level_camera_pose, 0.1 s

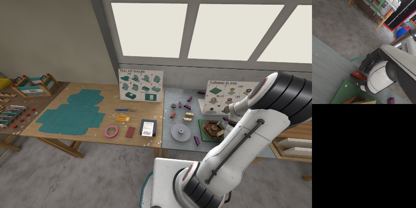R 491 755 263, 0 100 8, -5 8 -100, 33, tips 21 39 176, 34 93 178, 9 93 178, -14 57 93, -31 56 84. Base. Camera 799, 0 76 65, 100 0 0
R623689316500600508495508400033t500500500i500500500m500500500r500500500l500500500 B500500500

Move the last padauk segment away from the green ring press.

R623693316500600508495508400033r500500499
